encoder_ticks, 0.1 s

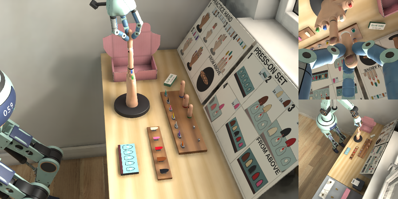R joints -15 8 109 0 40 -34, 456 132 278, 21 10 -97, 64 74 21, 12, tips 0 -13 146, 13 7 146, -12 8 145. Torso joints 228. Camera 586 -786 747, -5 78 -62, 100 8 2
1878,2141,3284,2046,2508,1664,12,0,-13,146,13,7,146,-12,8,145,228

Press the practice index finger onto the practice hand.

1881,2163,3303,2050,2468,1659,0,0,-1,140,-3,-3,136,2,2,137,228
